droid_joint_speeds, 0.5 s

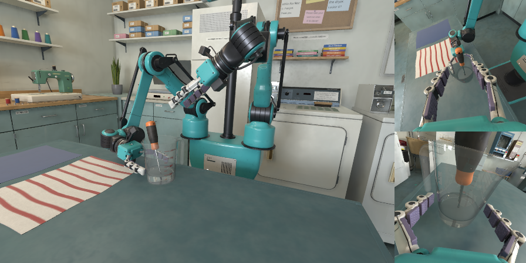R joints 20 53 160 77 104 87, 525 -100 46, 10 97 -22, 99 -10 -1, 116. L joints 1 17 107 50 96 81, 525 -6 276, -10 -76 -64, -98 17 -5, 60. Torso joints 13. Camera 1098 300 344, -89 -39 -24, -41 91 3

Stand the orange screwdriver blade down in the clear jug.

[0.30, -0.32, -0.34, -0.02, 0.16, -0.04, 0.00, 0.01, 0.00, -0.01, 0.00, 0.01, -0.01, 0.48, 0.000]
